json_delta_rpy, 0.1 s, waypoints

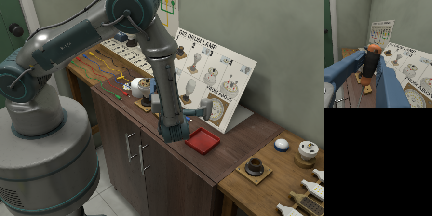R 363 -282 238, 83 56 0, 55 -83 -9, 33. Base. Camera -466 -731 863, 69 39 -62, 46 -88 -4

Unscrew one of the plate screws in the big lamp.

{"arm": {"position": {"x": 46.9, "y": 7.6, "z": -28.2}, "rotation": {"roll": 1.1, "pitch": -7.9, "yaw": 3.9}, "grip": 0.30}}
